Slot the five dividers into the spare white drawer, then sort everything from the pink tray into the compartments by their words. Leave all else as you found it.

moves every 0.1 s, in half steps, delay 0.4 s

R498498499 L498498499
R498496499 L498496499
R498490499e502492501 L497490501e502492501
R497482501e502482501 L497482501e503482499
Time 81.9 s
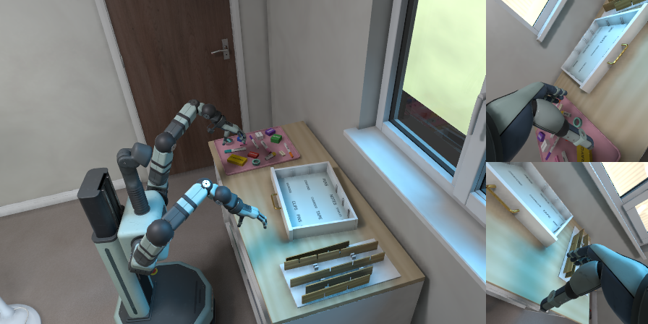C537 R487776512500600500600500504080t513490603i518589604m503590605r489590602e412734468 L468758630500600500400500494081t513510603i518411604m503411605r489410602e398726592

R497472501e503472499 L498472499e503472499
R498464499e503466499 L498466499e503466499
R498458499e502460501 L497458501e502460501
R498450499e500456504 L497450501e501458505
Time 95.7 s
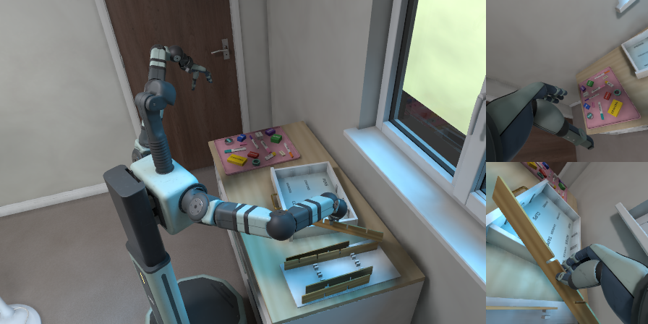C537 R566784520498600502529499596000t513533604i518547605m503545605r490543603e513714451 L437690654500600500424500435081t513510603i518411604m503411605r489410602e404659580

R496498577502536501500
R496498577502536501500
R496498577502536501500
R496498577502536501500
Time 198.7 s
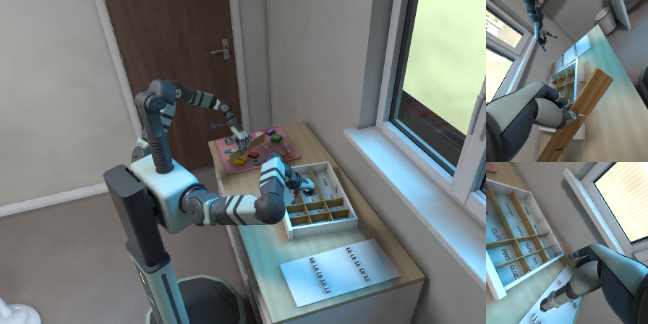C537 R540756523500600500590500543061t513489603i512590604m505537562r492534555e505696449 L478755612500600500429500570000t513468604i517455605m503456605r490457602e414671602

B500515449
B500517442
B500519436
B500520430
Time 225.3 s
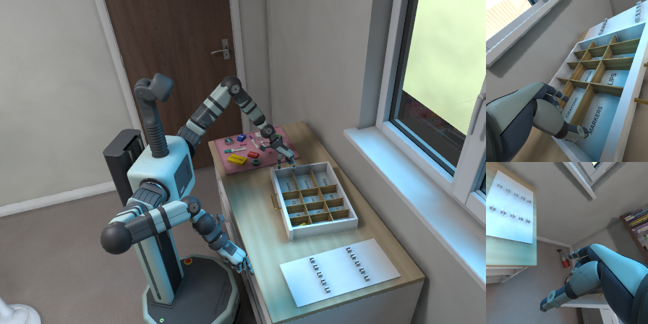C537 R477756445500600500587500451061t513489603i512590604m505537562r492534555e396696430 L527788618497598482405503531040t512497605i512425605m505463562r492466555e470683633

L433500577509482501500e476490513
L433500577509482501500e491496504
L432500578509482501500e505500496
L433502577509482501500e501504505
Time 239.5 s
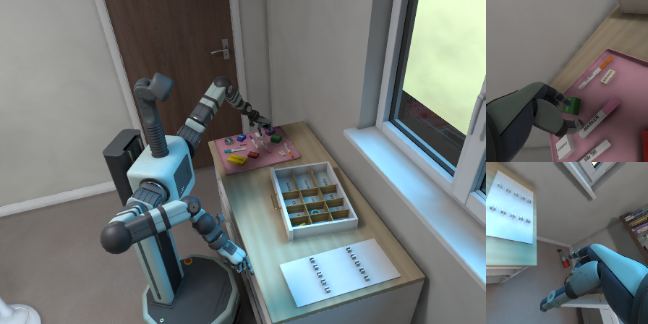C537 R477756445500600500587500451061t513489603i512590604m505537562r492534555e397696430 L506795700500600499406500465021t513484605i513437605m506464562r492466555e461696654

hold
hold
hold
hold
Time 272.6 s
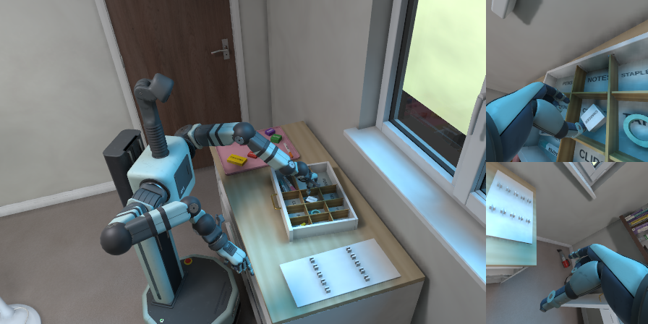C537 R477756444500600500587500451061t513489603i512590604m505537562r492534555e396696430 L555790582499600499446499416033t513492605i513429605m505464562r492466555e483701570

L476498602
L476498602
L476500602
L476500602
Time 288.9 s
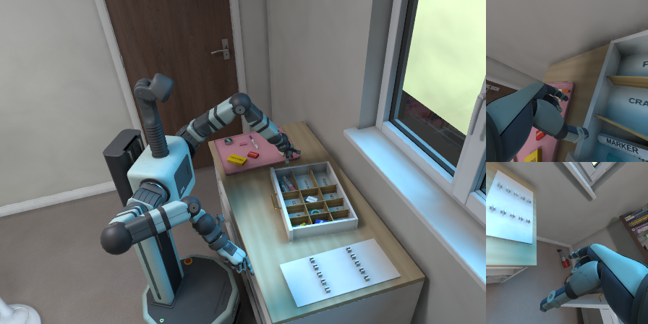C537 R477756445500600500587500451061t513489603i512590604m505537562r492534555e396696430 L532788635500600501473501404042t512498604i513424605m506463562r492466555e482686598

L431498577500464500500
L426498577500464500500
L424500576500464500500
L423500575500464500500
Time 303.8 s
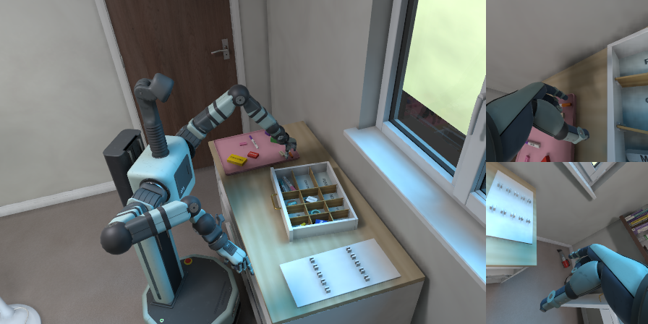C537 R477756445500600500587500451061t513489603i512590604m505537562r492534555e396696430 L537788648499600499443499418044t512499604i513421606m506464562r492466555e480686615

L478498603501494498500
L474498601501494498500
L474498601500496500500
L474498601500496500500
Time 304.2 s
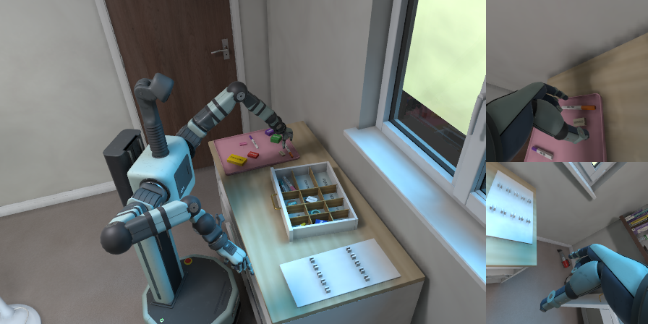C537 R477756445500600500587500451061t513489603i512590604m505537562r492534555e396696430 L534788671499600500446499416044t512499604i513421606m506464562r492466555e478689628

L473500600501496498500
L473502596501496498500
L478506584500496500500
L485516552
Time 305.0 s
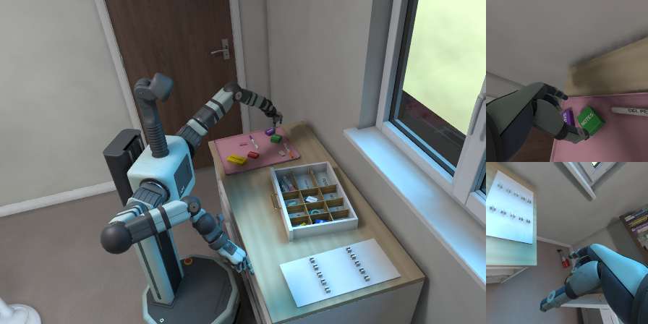C537 R477756445500600500587500451061t513489603i512590604m505537562r492534555e396696430 L524790714500600499451499413045t512499604i513421606m506464562r492466555e471703649

hold
hold
hold
L498498499
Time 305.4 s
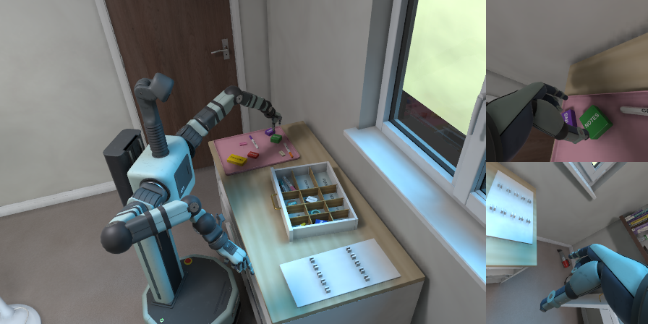C537 R477756445500600500587500451061t513489603i512590604m505537562r492534555e397696430 L524793715500600500452500412045t512499604i513421606m506464562r492466555e472705649

L498498496
L499498495
hold
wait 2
L496510500
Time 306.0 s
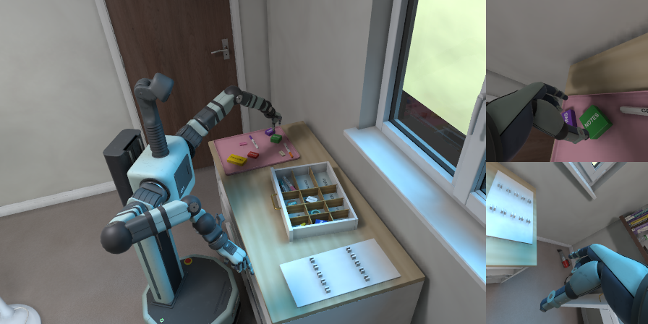C537 R477756445500600500587500451061t513489603i512590604m505537562r492534555e397696430 L524793715500600500452500412045t512499604i513421606m506464562r492466555e472705649

L494526499497500501500
L491542499
L491552499t500498500i500501500
L494550499500500500500t500497500i500504500
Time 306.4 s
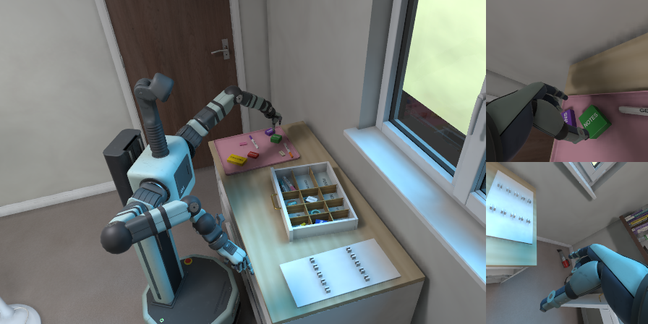C537 R477756445500600500587500451061t513489603i512590604m505537562r492534555e397696430 L524794715500600500452500412045t512499604i513421606m506464562r492466555e472706649

L497542498t500495500
L497532498500500500500t500499500i500500499
L497522498t500497500i500502500
L497512498t500496500i500505500
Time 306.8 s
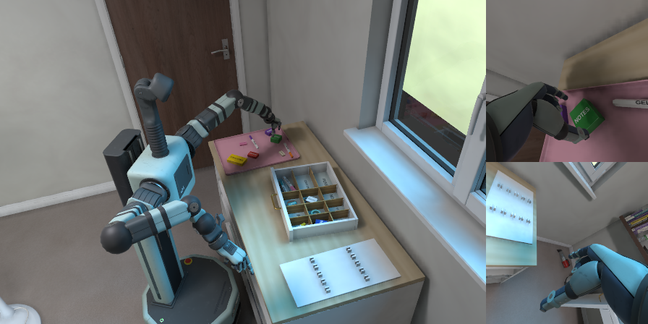C537 R477756445500600500587500451061t513489603i512590604m505537562r492534555e397696430 L522805715499600499452499412043t512498604i513422606m506464562r492466555e473713651

L498504499i500506500
Lt501496500i500505500
Lt501496500i500505500
Lt500496500i500505500
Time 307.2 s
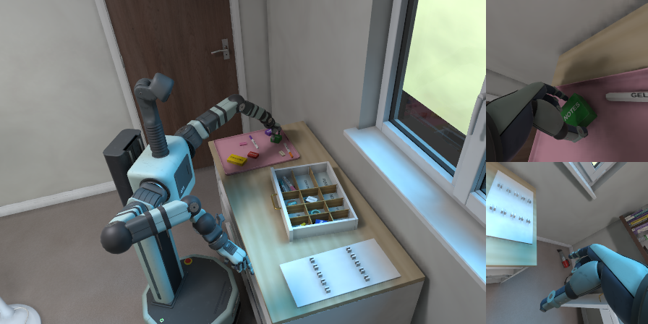C537 R477756445500600500587500451061t513489603i512590604m505537562r492534555e397696430 L522811714499600499452498412038t512495604i513426605m506464562r492466555e474718651

Lt500499500i500502500
Lt500495500i500506500r500500499
Lt501490499i501510499m500500497r500500497
Lt501488499i501511499
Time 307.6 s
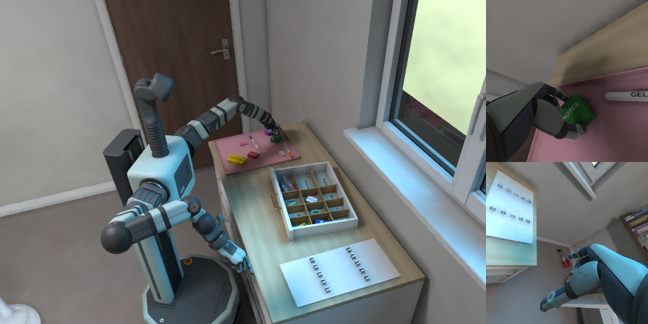C537 R477756445500600500587500451061t513489603i512590604m505537562r492534555e397696430 L522811714499600499452498412032t513491604i513431605m506464562r492466555e474718651

L498498499t500487499i501512499
L498496499i501512499m500500497r500500498
L498486499r500500498
L498472499m500500497r500500498
L498452499
L497436498t501488499m500500497r500500498
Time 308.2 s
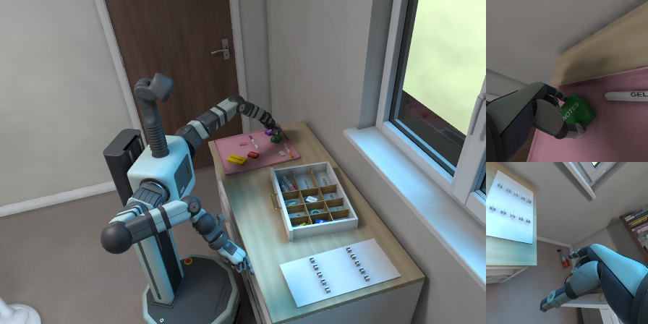C537 R477756445500600500587500451061t513489603i512590604m505537562r492534555e397696430 L522811714499600499452498412030t513491604i513432605m506464559r492466553e474718651

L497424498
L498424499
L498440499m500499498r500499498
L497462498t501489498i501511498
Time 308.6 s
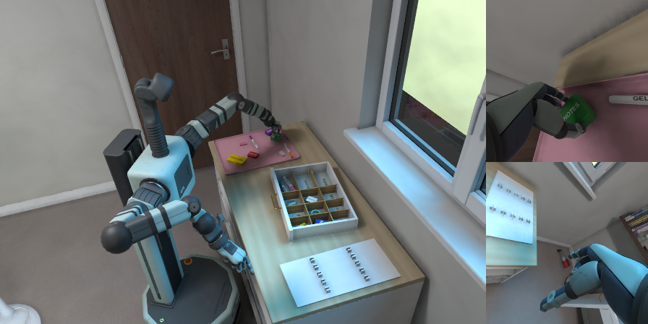C537 R477756445500600500587500451061t513489603i512590604m505537562r492534555e397696430 L523804715499600499452498412030t512491604i513432605m506463556r492466550e472710650

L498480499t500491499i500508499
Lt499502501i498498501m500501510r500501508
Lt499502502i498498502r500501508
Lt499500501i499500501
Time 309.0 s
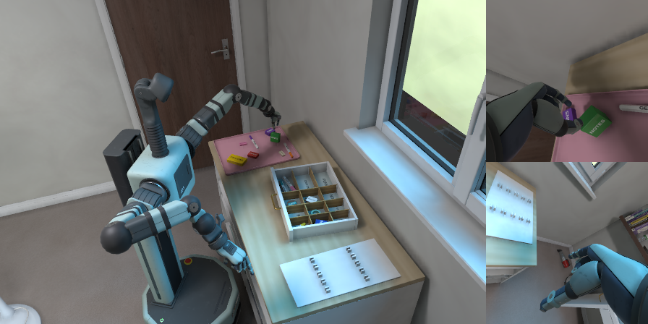C537 R477756445500600500587500451061t513489603i512590604m505537562r492534555e397696430 L522790714499600499452498412014t513480604i514443604m506463553r492466548e470701649

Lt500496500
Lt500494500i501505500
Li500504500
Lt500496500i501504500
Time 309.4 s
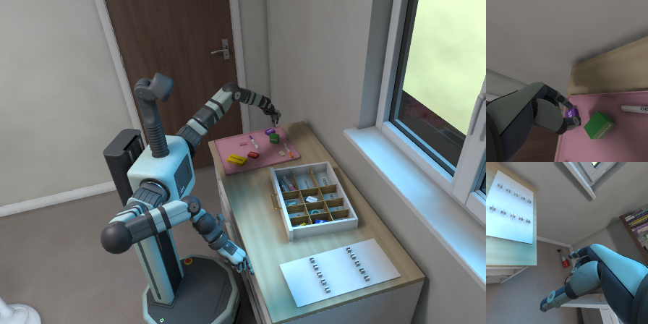C537 R477756445500600500587500451061t513489603i512590604m505537562r492534555e397696430 L522788714499600499452498412011t513478604i512444605m506464561r492467554e470701648

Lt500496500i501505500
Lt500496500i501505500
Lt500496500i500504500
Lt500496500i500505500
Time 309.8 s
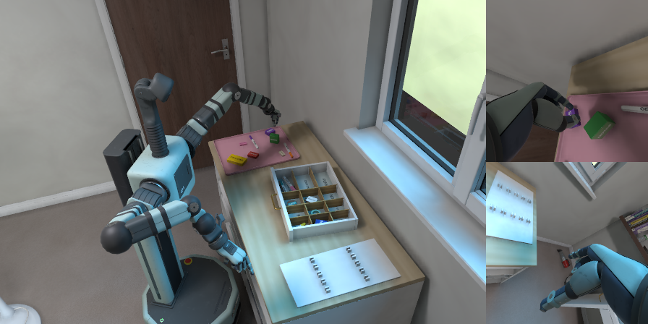C537 R477756445500600500587500451061t513489603i512590604m505537562r492534555e397696430 L522788714499600499452498412003t513473604i513450605m506464563r492466556e470701648

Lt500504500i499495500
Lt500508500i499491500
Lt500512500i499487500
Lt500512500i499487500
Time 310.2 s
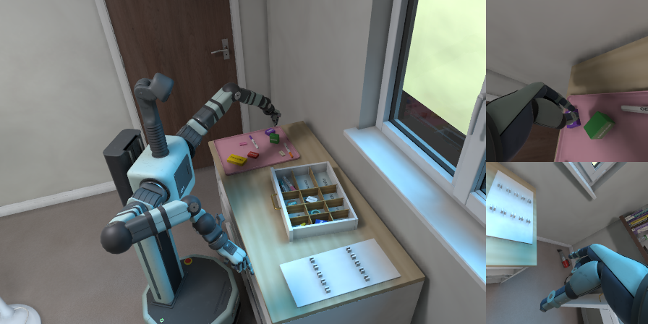C537 R477756445500600500587500451061t513489603i512590604m505537562r492534555e397696430 L522788714499600499452498412000t513468604i514455605m506464563r492466556e470701649

Lt500512500i500487500
Lt500512500i500488500
Lt500512500i500488500
Lt500511500i500490500
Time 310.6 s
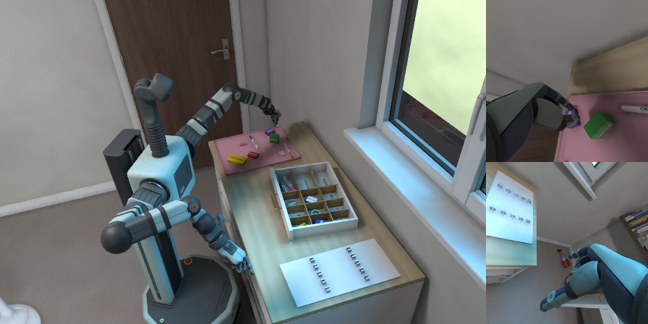C537 R477756445500600500587500451061t513489603i512590604m505537562r492534555e397696430 L522788714499600499452498412009t513476605i513446606m506464563r492466556e470701649

Lt500507500
hold
hold
hold
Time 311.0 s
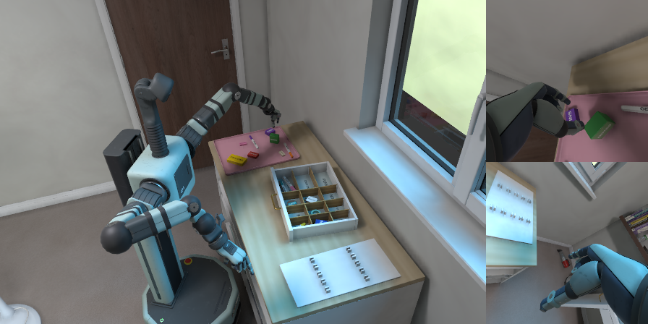C537 R477756445500600500587500451061t513489603i512590604m505537562r492534555e397696430 L522788714499600499452498412030t513490605i513431606m506464563r492466556e470701648

L497504498
L495518497500496500500
L493534496500494500500
L491548495500492500500
L491552495500492500500
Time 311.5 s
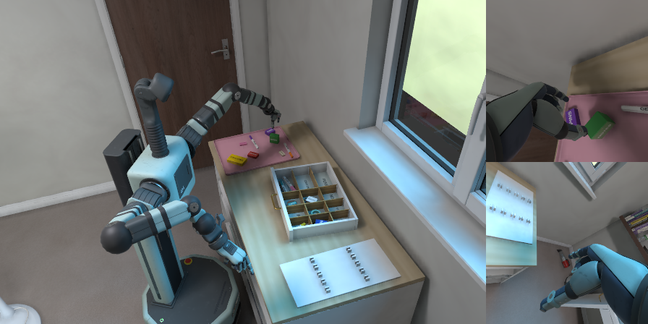C537 R477756445500600500587500451061t513489603i512590604m505537562r492534555e397696430 L522788714499600499452498412037t513495605i513427606m506464563r492466556e470701649

L495544497
L497536501500498500500
L500526504
L502514508
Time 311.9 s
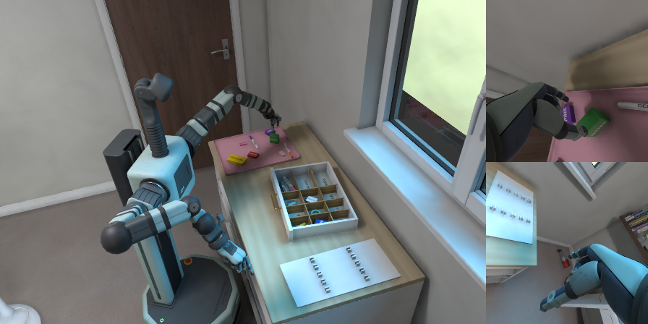C537 R477756445500600500587500451061t513489603i512590604m505537562r492534555e397696430 L521797713499600499457498410037t513495605i513427606m506464563r492466556e472707649

L504500512
L505490515
L506488517
L506490517
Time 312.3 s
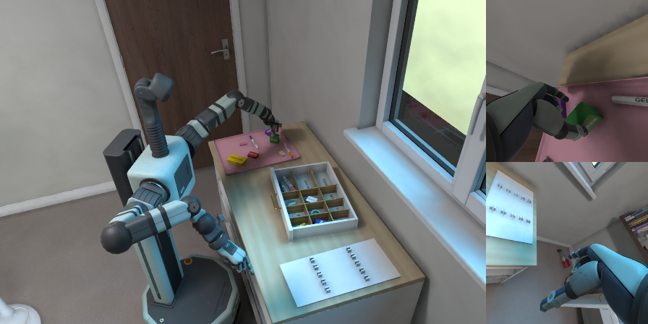C537 R477756445500600500587500451061t513489603i512590604m505537562r492534555e397696430 L521805714498600499458498409037t513495605i513427606m506464563r492466556e474713650

L506492517
L506492517t500504500i500496500
L505488515t500505500i500495500
L503478507
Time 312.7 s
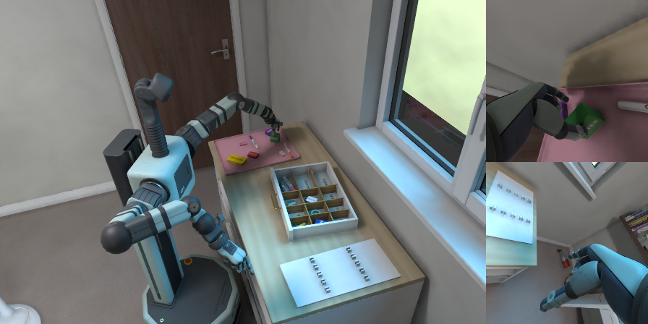C537 R477756445500600500587500451061t513489603i512590604m505537562r492534555e397696430 L523804718499600499458498409037t513495605i513427606m506464563r492466556e473716651

L498466496
L493460491
L493462491
L494472494
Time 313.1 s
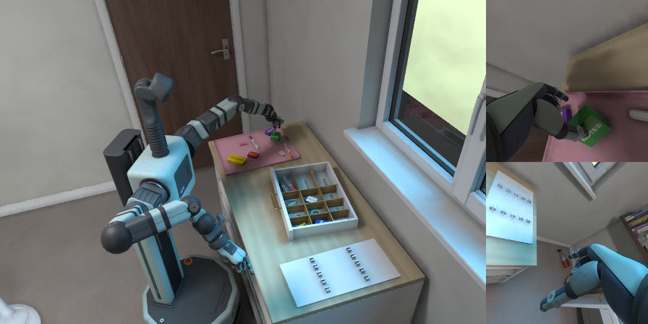C537 R477756445500600500587500451061t513489603i512590604m505537562r492534555e397696430 L525802721498600498458498409043t513499605i513423606m506464563r492466556e473718652

L498484496
hold
hold
hold
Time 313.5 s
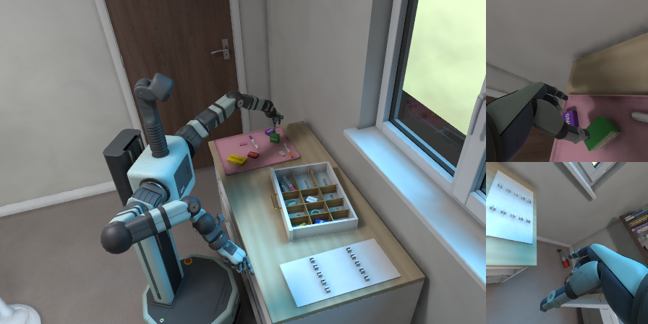C537 R477756445500600500587500451061t513489603i512590604m505537562r492534555e397696430 L524794720499600499458498409045t513500605i513422606m506464563r492466556e472711651

hold
L493508489502500501500
L489520479
L488528477503500499500
L487534478503500499500
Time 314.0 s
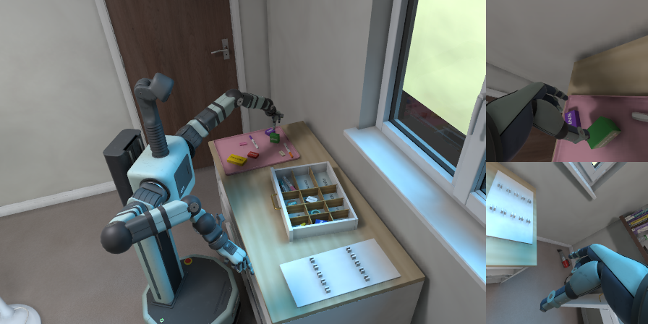C537 R477756445500600500587500451061t513489603i512590604m505537562r492534555e397696430 L524793720498600499458498409045t513500605i513422606m506464563r492466556e472710651

L491536488503500499500
L495534497
L497532501
L499526502
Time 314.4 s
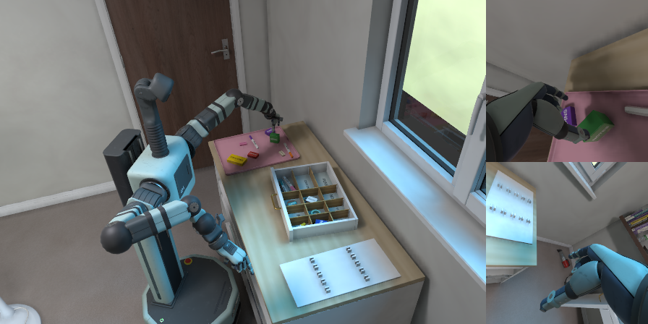C537 R477756445500600500587500451061t513489603i512590604m505537562r492534555e397696430 L522799716498600500458500409045t513500605i513422606m506464563r492466556e473710650

L500512504
L503498507
L504490509
L504488512
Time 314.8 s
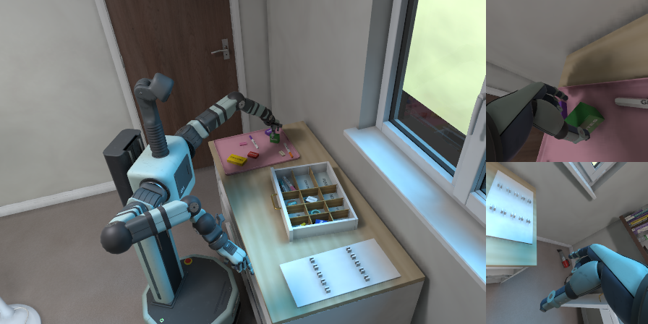C537 R477756445500600500587500451061t513489603i512590604m505537562r492534555e397696430 L522806715498600501458500409045t513500605i513422606m506464563r492466556e474715650

L503490514
L505490515
L505490515
L505492515
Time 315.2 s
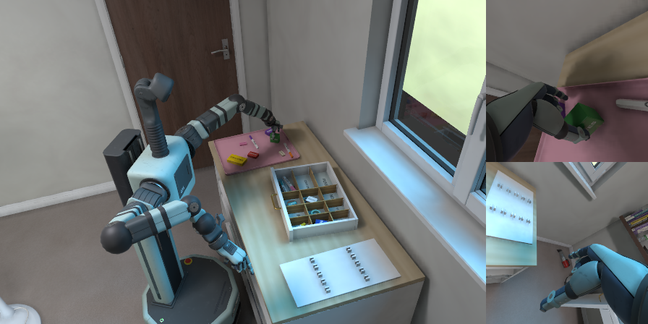C537 R477756445500600500587500451061t513489603i512590604m505537562r492534555e397696430 L523807717498600501458500409045t513500605i513422606m506464563r492466556e474717651

L505494515
L505494515
L505496515
L505498515
